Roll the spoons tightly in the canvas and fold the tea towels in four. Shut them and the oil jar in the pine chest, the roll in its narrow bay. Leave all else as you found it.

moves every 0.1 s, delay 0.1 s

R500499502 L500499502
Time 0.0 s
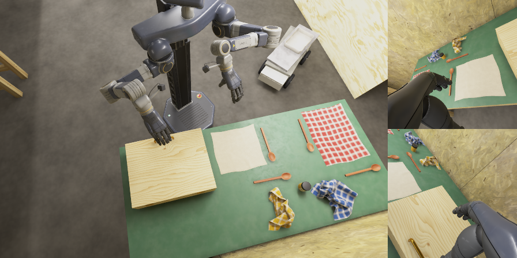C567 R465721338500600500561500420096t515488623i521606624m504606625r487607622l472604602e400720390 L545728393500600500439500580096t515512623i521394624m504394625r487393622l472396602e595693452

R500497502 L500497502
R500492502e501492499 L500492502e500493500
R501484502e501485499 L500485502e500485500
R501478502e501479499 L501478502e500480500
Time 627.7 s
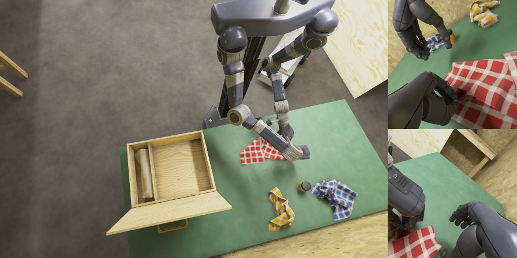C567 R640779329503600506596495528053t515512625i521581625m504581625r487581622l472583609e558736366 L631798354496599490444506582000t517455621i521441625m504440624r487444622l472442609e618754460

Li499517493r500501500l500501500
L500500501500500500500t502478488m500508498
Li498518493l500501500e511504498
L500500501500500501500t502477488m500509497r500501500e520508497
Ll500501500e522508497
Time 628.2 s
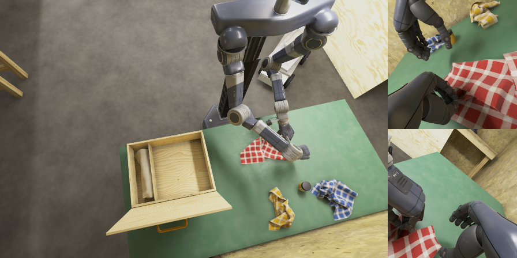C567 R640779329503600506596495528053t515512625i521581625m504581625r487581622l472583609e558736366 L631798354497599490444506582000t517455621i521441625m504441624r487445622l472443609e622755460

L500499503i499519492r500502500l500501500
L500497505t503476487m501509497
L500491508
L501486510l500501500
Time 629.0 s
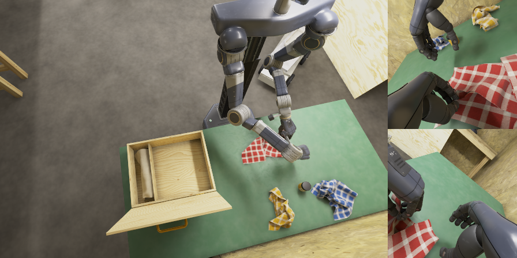C567 R640779329503600506596495528053t515512625i521581625m504581625r487581622l472583609e558736366 L632791360495599491446505584000t518455621i522442625m504441625r487447622l472445609e620753467

L504492519500505500500e498493518
L504492519500506500500e504494519
L503494517500505500500t502475486i497520492r500501500l501501500e504495515
L503495513500503500500
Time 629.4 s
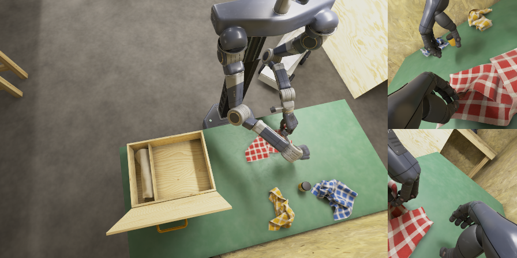C567 R640779329503600506596495528053t515512625i521581625m504581625r487581622l472583609e558736366 L634788367495599492452505588000t518454622i522441625m504441625r487447622l472445609e620751473

L502497507500502500500
L500499503m501510495
Lt504475486
hold
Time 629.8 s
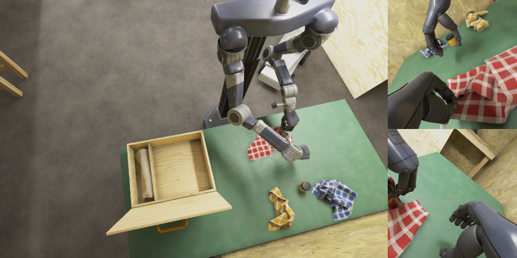C567 R640779329503600506596495528053t515512625i521581625m504581625r487581622l472583609e558736366 L634787371494599492455505589000t515454621i517442625m505441625r487448622l473446609e620749476

hold
R494495501501503500500 L501493501500503500500
R487490501502507500500 L502485500500507500500
R479485502503511500500 L504476500500511500500
R474481502503514501500 L505470500500514500500
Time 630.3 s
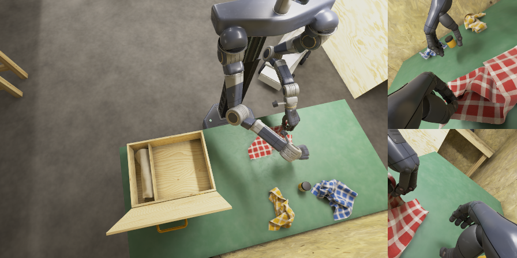C567 R637776329504600508598495521053t515512625i521581625m504581625r487581622l472583609e553739368 L635783371494599492462505592000t515454621i517442625m505441625r487448622l473446609e623751475

R472480501504515501500 L505467500500515500500
R472480501504515501500 L505468500500516500500
R473481502504515501500 L505468500500516500500
R474482503504515501500 L505469500500515500500
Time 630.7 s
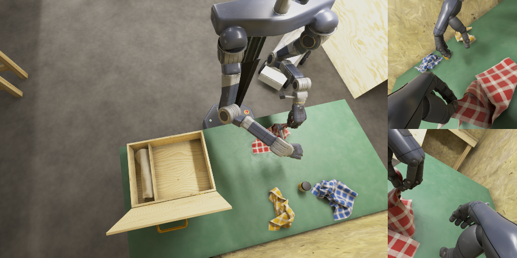C567 R626768329505599512600495501053t515512625i521581625m504581625r487581622l472583609e547743372 L637771370492600494481505598000t516454621i517442625m505441625r487448622l473446609e629755469

R474484503505514500500 L504470500500515501500
R474486504505514500500 L504472499500515501500
R475489506506513499500 L504474499500516500500
R477492506506512498500 L503475499500516500500
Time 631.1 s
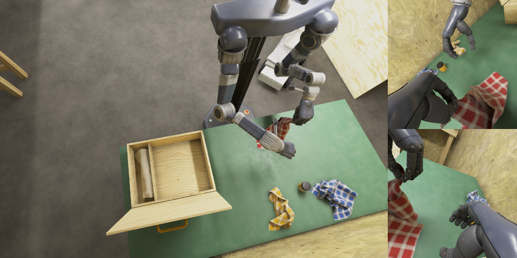C567 R613761331509598518597496476053t515512625i521581625m504581625r487581622l472583609e540748379 L639756370491599496507505600000t516454621i517442625m505441625r487448622l473446609e644760451

R477494507506511497500 L503476499500516500500
R477494508506511497500 L503477499500516500500
R477494508506512498500 L502477498500516501500
R478495508506512498500 L502477498500516501500
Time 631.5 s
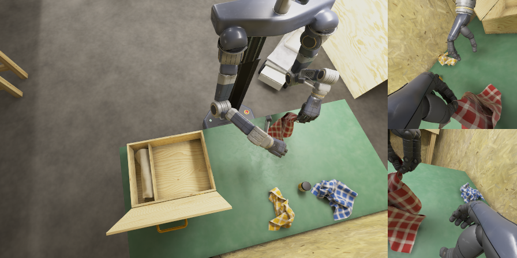C567 R604758333517595524591494459053t515512625i521581625m504581625r487581622l472583609e537752386 L641746369490600498531505595000t516454621i517442626m505441625r487448622l473446609e659758436

R478495507506512497500 L502477499500516500500
R477495508506512497500 L501476499500516500500e534483473
R477495508506512498500 L501476498500516501500e536479477
R478495508506512498500 L502477499500516501500e534478480
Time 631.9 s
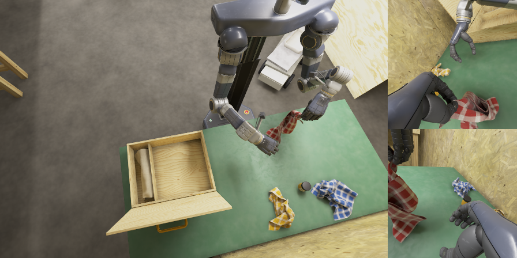C567 R594756337526592529581495442053t515512625i521581625m504581625r487581622l472583609e535755394 L642736368490600500553505585000t516454621i517442626m505441625r487448622l473446609e674751424

R479495508506512497500 L502478499500516500500e531477481
R481496508506511497500 L501479499500516500500e529476483
R484497508505511497500 L499479498500515501500e527475485
R486498508504510496500 L498480498500515501500e524475486
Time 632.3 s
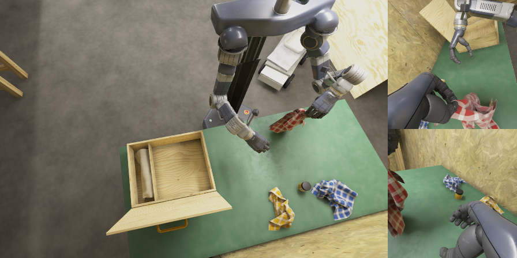C567 R586754340535588531569498428053t515512625i521581625m504581625r487581622l472583609e536758401 L642726367490599503572505569000t516454621i517442626m505441625r487448622l473446609e687740417

R488499508503510495500 L498481499500516500500e521474487
R490500509503510495500 L497481499500516500500e519473488
R491500509503510495500 L496482498500516500500m500510496e517473488
R491500509504510495500 L496482498500516500500e515473488
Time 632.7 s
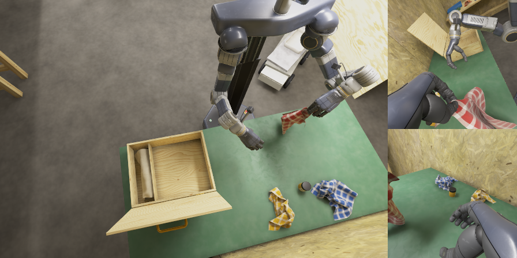C567 R582753342545584529559497419053t515512625i521581625m504581625r487581622l472583609e537759408 L642719366491599505585505553000t516454621i517441626m505441625r487448622l473446609e693731412

R492500508504510495500 L496482498500516501500e513473488
R491501508503511495500 L497482498500516501500e511473489
R491501509503510495500 L497482498499516500500e509472488
R491500509503510495500 L496482499499516500500e507472488
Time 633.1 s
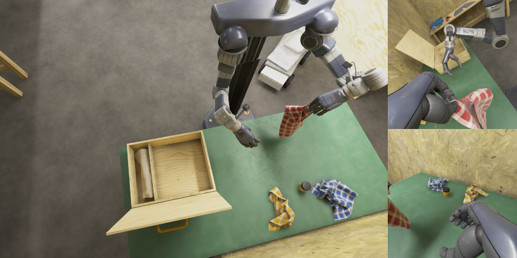C567 R579754345556579526545497411053t515512625i521581625m504581625r487581622l472583609e541760417 L640711365492599507595506531000t516454621i517441626m504442625r487448622l473446609e699719407

R492500509503510495500 L496482499500515500500e506472489
R492500509503510495500 L496483498500515500500e504471489
R493500507503508496500 L497486499500513500500e502476491
R495500505502506497500 L498490500500509500500e500484493
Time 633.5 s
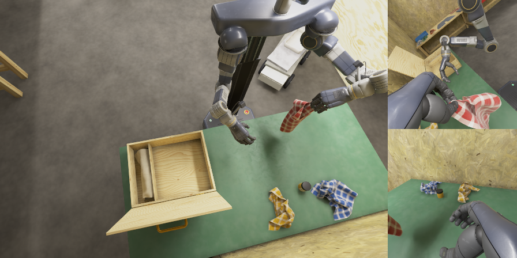C567 R575753349565573520530499405053t515512625i521581625m504581625r487581622l472583609e545760426 L639704364494599508600506508000t516454621i517441626m504442625r487448622l473446609e702706402

R497500503 L499495500e500492497
R499500502 L499498501500501500500
R500500501500500500500
hold
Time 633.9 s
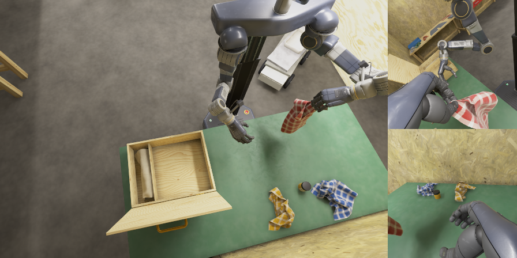C567 R574754350568571517525500403053t515512625i521581625m504581625r487581622l472583609e547759429 L639701363495599509600506499000t516454621i517441626m504442625r487448622l473446609e702702400

hold
hold
hold
L499500501
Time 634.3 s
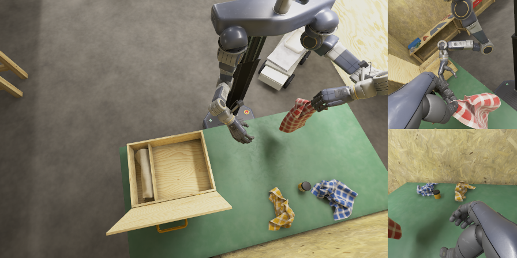C567 R574754350568571517525500403053t515512625i521581625m504581625r487581622l472583609e547759429 L639701363494599509600506499000t516454621i517441626m504442625r487448622l473446609e702702400

hold
hold
hold
hold
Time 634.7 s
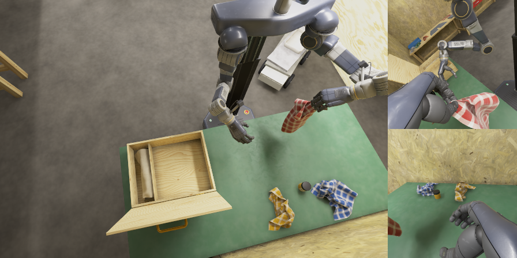C567 R574754350568571517525500403053t515512625i521581625m504581625r487581622l472583609e547759429 L638701363494599509600506499000t516454621i517441626m504442625r487448622l473446609e702702400

hold
hold
hold
hold
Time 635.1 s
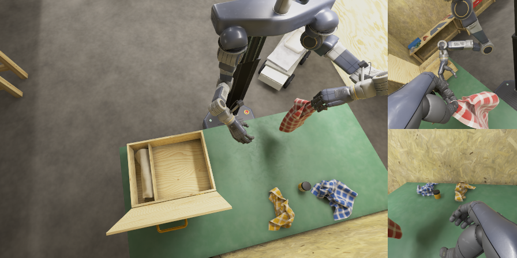C567 R574754350568571517525500403053t515512625i521581625m504581625r487581622l472583609e547759429 L638701363494599509600506499000t516454621i517441626m504442625r487448622l473446609e702702400

R503500502501498498500
R508500503502495496500
R513500503503493494500
R517500504503491492500
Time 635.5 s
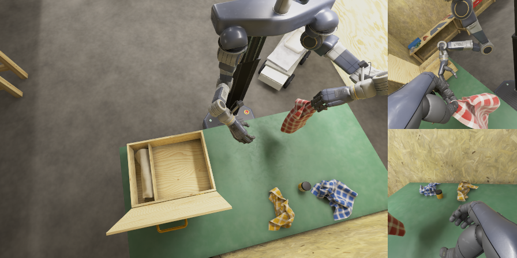C567 R577754351570568522530501404053t515512625i521581625m504581625r487581622l472583609e546760428 L638701363494599509600506499000t516454621i517441626m504442625r487448622l473446609e702702400

R519501504504490491500
R519501505504490491500
R519501505504490492500
R519501504504490492500
